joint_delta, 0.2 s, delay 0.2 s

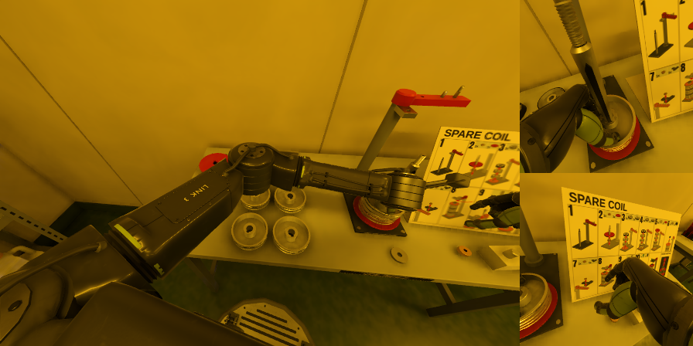R joints 64 92 -65 115 63 -46 69, 477 -422 134, 27 31 -91, 88 -47 10, 29, tips 15 16 124, 15 77 126, 6 43 74, -10 41 66, -22 40 59. L joints 83 -15 -92 71 41 -75 115, 505 -245 85, 11 -41 -90, -97 -23 -2, 40, tips 15 -9 125, 16 -85 125, 6 -44 73, -10 -40 64, -21 -40 58. Torso joints 286. Base. Head 17 45. Camera 99 20 516, 67 21 -71, 30 -95 0

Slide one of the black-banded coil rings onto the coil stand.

R500500500500500500500499t500500500i500500500m500500499r500500500l500500500 L512512513521508485496499t500501500i500500500m500500501r500500502l500500502 B500500500
